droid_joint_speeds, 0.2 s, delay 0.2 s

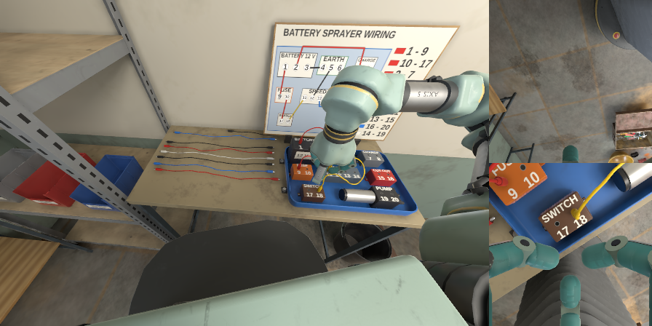R joints 103 57 -89 140 -126 128 24, 331 -280 160, 3 -19 -98, -98 -21 1, 22, tips 0 -19 132, 17 9 132, -17 9 132. L joints 167 79 -117 129 -120 164 -107, 220 383 326, 0 0 -100, 0 -100 0, 142, tips 0 82 147, 71 -41 147, -71 -41 147. Torso joints 351. Base. Head -10 50. Camera 99 -13 531, 63 -11 -77, -17 -99 0

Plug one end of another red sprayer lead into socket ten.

[-0.17, -0.78, -0.23, -0.35, -0.43, 0.29, 1.60, 0.84, 0.000, 0.000, 0.000, 0.000, 0.000, 0.000, 0.000, 0.000, 0.000, 0.02, -0.01, -0.01, -0.01, 0.00, 0.02, -0.02, 0.00, 0.000, 0.000, 0.000, 0.000, 0.000, 0.000, 0.000, 0.000, 0.000, -0.006, 0.000, 0.000, 0.00, 0.00, 0.00]
